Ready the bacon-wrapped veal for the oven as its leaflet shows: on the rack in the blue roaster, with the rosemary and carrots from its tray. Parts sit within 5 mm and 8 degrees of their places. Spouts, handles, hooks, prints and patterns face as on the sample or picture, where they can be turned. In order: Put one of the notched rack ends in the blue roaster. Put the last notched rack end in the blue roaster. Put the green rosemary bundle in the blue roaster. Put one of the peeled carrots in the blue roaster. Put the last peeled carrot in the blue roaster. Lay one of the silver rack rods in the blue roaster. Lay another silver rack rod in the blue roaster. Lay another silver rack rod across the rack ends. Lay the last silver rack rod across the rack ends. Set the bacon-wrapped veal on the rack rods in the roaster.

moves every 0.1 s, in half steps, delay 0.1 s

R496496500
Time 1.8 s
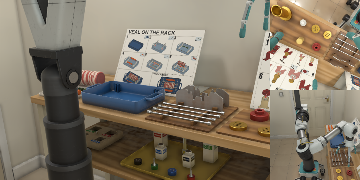C517 R595536498500600500426500567175t500404700i583548700m417548700e563484415

B499504500
B498513500
R495496502 B496527500
B493541500
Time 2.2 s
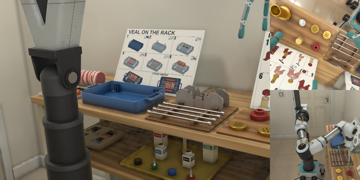C517 R593537499499600500426499567175t500404700i583548700m417548700e562484416

B491552500
B490560500
B490564500
B489564500
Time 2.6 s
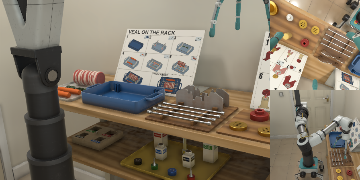C517 R570536514500600500426500567175t500404700i583548700m417548700e539484431

B489561500
B490556501
B492548501
B494538500
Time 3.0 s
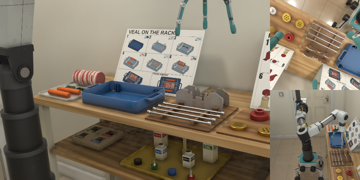C517 R551536526500600500425500567175t500404700i583548700m417548700e523484441

B496526500
B498513500
hold
hold
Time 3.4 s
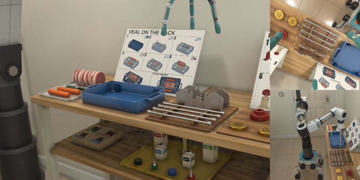C517 R543536531500600500426500567175t500404700i583548700m417548700e512484447

hold
hold
hold
hold
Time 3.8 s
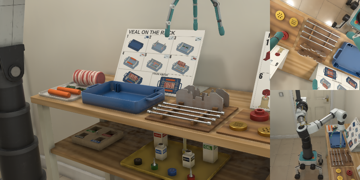C517 R545537530500600500426500567175t500404700i583548700m417548700e512484447

hold
hold
hold
hold
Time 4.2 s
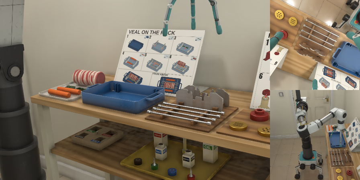C517 R544536531500600500426500567175t500404700i583548700m417548700e512484447

R498504504500492500500t500504500i496498500m504498500
R499512506500484500500t500510500i492495500m508495500
R501526514500472500500t500512500i490494500m510494500
R504536518500462500500t500511500i490495500m510495500
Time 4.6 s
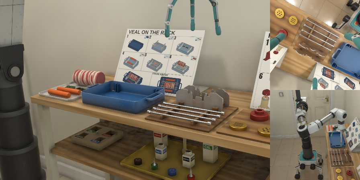C517 R544537531500600500422500563163t500412700i576544700m424544700e512484448

R506544523500452500500t500511500i490495500m510495500
R506548526500446500500t500511500i491495500m509495500
R506552526501442498500t500511500i491494500m509494500
R506554526501440498500t500511500i491494500m509494500
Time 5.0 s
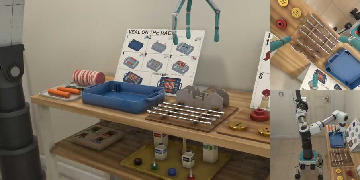C517 R546545535499600500409500541133t500427700i563537700m437537700e514486450

R506554526501440498500t500511500i491494500m509494500
R505554528500442500500t500511500i490495500m510495500
R507552529500442500500t500511500i490495500m510495500
R505554528500442500500t500511500i490494500m510494500
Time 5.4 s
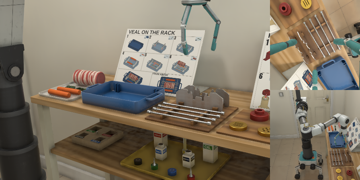C517 R547554539500600500401500510104t500443700i551529700m449529700e515490453

R506554526501442498500t500512500i490494500m510494500
R506554526501442498500t500512500i490494500m510494500
R506554526501440498500t500512500i490494500m510494500
R508556527501440498500t500512500i489494500m511494500
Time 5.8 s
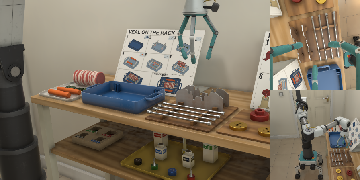C517 R549563543500600500402500478073t500459700i538522700m462522700e517493457

R506560526500440500500t500512500i489494500m511494500
R506564526500442500500t500513500i489494500m511494500e506520523
R506568526500442500500t500512500i489494500m511494500
R506576526501442498500t500506500i495497500m505497500
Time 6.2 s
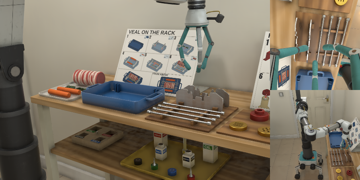C517 R550573548499600500415499448040t500476700i524514700m476514700e518497461

R506584526501444498500t500503500i495497500m505497500
R506590523501450498500t500504499i495497499m505497499
R503578515501464498500t500508498i490494497m510494497
R500562509501478498500t500499500i499500500m500499500
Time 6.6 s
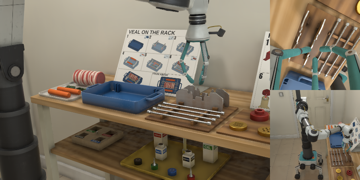C517 R552586552500600500434499425023t500483699i516509699m484509699e518502466

R498536504
hold
Rm499501500
R497498501500500500500i501500500
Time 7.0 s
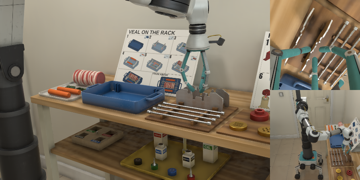C517 R552593553500600500439500421025t500481700i516510700m483509699e518505468

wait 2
R497508501
R496520500
R496534500
R496538500
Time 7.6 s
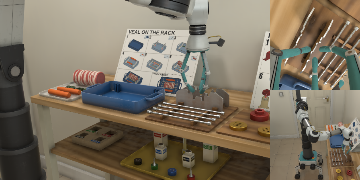C517 R552595553500600500439500421026t500481700i517510700m483509699e518506469

R497536501
R496530500
R497518501
hold
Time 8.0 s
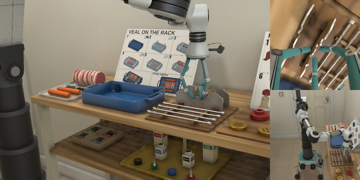C517 R552600553500600500439500421026t500481700i517510700m483509699e518508469

hold
hold
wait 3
R494496499
R493494501
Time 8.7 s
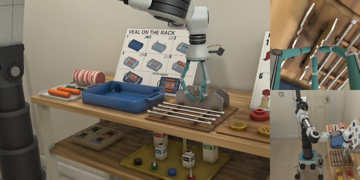C517 R552601553500600500439500421026t500481700i517510700m483509699e518508470

hold
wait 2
Rt500501500i499499500m501500500
Rt500505500i496497500m504498500
hold
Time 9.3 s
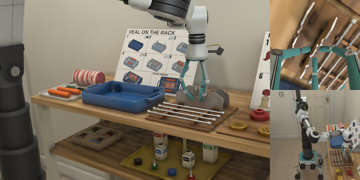C517 R551601553500600500439500421025t500481700i517510700m483509699e518508469

Rt500504500i496498500m504498500
Rt500504498i494497498m505497498
Rt500501500i499500500m500500501
Ri500500501m499500501
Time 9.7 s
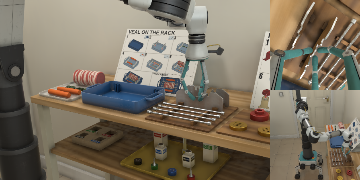C517 R551601553500600500439500421013t500487699i511506699m489506699e518508469

Ri500500501m500500501
Rt500505498i493496497m507496497
Rt500502500i499499500m502499500
Rt500503499i496498499m504498499
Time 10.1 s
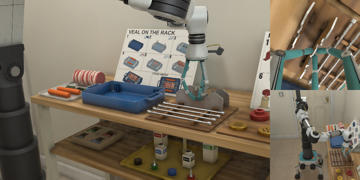C517 R551601553500600500439500421006t500489698i507504698m492505698e518508469

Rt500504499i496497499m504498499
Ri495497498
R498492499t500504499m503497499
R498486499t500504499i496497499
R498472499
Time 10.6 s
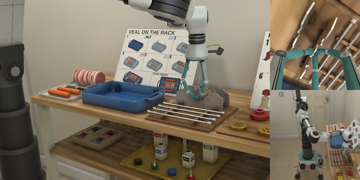C517 R551601553500600500439500421003t500490699i505504698m494504698e518508469

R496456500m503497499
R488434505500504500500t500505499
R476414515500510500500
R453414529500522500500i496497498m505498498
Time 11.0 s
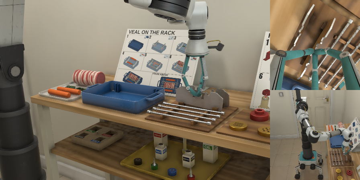C517 R551596553500600500438500421000t500492698i505503698m494503698e518506468

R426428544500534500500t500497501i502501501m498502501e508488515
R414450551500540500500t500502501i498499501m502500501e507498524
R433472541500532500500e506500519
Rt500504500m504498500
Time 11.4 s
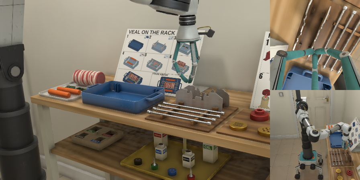C517 R542584559500600500427500431002t500492699i505503699m494503699e519504470

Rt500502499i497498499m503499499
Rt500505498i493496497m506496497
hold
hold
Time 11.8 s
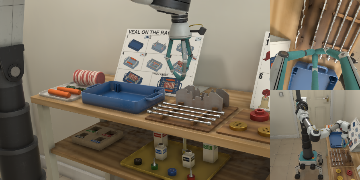C517 R538583561500600500422500437000t500494699i505503700m495503700e519504471

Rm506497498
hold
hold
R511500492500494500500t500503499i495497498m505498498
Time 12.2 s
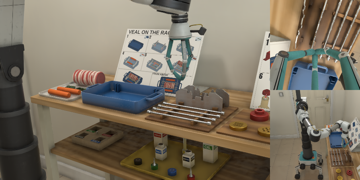C517 R538583562500600500422500437000t500494699i505503700m495503699e519504471

R526504482500486500500t500497500i501501499m499501499
R544510469500478500500t500490500i509505500m491505500
R557518462500472500500t500488500i512507500m489507500
R558528460500472500500
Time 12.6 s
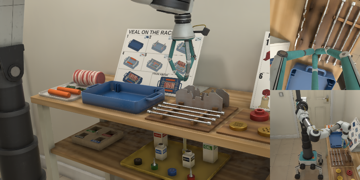C517 R542584559500600500427500432012t500487699i510506699m489506699e519503469

R553536465500474500500
R537540474500480500500t500499500
R522536485
R508524493499494497500
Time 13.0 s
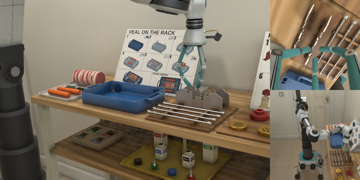C517 R551590553499600500437500422026t500481699i517510700m483510699e519504468

hold
hold
hold
hold
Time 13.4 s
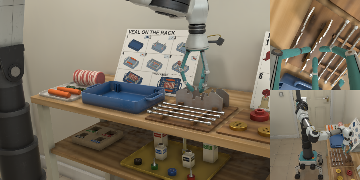C517 R552592553500600500438500421026t500481699i517510700m483510699e518505468

hold
hold
R497508501
R497520501
R497534501
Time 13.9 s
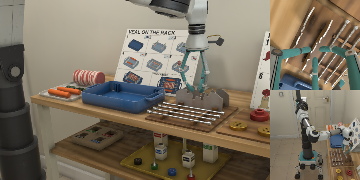C517 R552593553500600500438500422026t500481699i517510700m483510699e518505468

R497540501
R497538501
R496532500
R496520500
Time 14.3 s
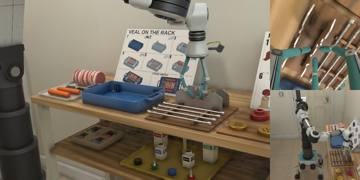C517 R552599553500600500438500422026t500481699i517510700m483510699e518507469

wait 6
R498496499
hold
hold
Rt500505500i495497500m504497500
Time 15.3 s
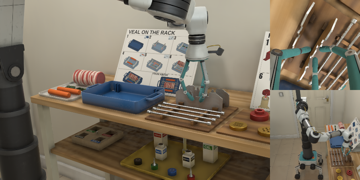C517 R552601553500600500438500422026t500481699i517510700m483510699e518508470

R498498499
Rt500504500m504498500
Rt500503499i496497498m504498499
Rt500506498i492495497m508496497
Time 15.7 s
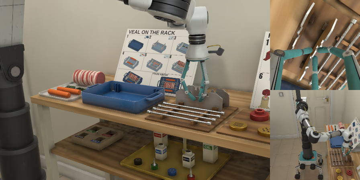C517 R552602553500600500438500422014t500487699i511506699m488507699e518508470

Rt500499500i500501500m499500500
Rt500502500i497499500m502498500
Rt500504499i495497499m505497499
Ri494496498
